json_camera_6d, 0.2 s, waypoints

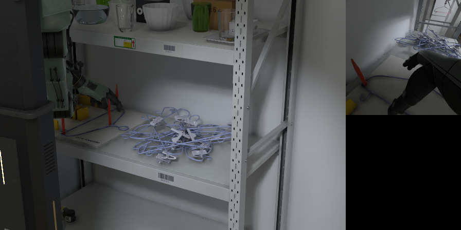R -305 -45 2506, 22 66 72, 91 13 -39, 115, tips 19 -13 147, 31 126 149, 8 126 150, -13 48 80. Base. Camera 901, -1 -94 -35
{"arm": {"position": [-0.305, -0.045, 2.506], "rotation": [0.352, -0.740, 0.573, 0.911, 0.131, -0.391], "gripper": 0.115, "thumb": [0.019, -0.013, 0.147], "index": [0.031, 0.126, 0.149], "middle": [0.008, 0.126, 0.150], "ring": [-0.013, 0.048, 0.080]}, "base": [0.000, 0.000, 0.000]}

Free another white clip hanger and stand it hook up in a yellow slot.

{"arm": {"position": [-0.305, -0.049, 2.506], "rotation": [0.352, -0.741, 0.572, 0.911, 0.129, -0.393], "gripper": 0.115, "thumb": [0.019, -0.014, 0.147], "index": [0.031, 0.125, 0.149], "middle": [0.008, 0.125, 0.150], "ring": [-0.013, 0.048, 0.079]}, "base": [0.000, 0.000, 0.000]}
